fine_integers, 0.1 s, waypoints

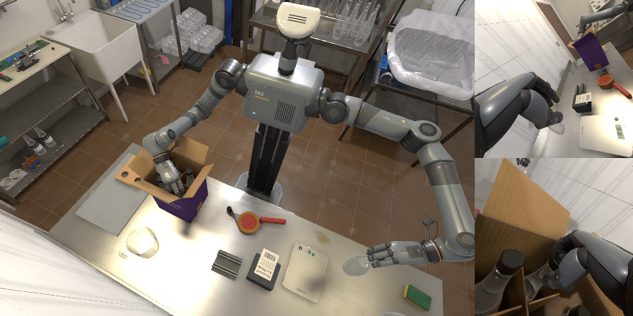R 499 -268 272, 19 24 -95, 59 75 31, 43, tips 17 18 124, 26 77 125, 6 77 124, -13 41 63. L 485 505 379, 17 -33 -93, -42 83 -37, 20, tips 17 -28 124, 25 -65 125, 6 -65 125, -14 -66 121. Base. Camera 841 112 1195, -53 -19 -83, -39 92 4
49938,-26796,27224,9844,28372,4507,4257,1693,1793,12352,2628,7690,12452,560,7711,12418,-1328,4131,6314,48532,50513,37939,-6993,29207,-5626,2045,1663,-2832,12389,2516,-6520,12494,560,-6533,12456,-1426,-6574,12060,0,0,0

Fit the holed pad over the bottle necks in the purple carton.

49943,-26784,28010,9827,28359,4551,3933,1692,1888,12352,2612,7522,12451,560,7449,12488,-1332,4060,6624,48651,50484,37912,-6860,29277,-5543,2034,1655,-2843,12388,2522,-6572,12557,560,-6499,12462,-1418,-6579,12057,-2,0,-8
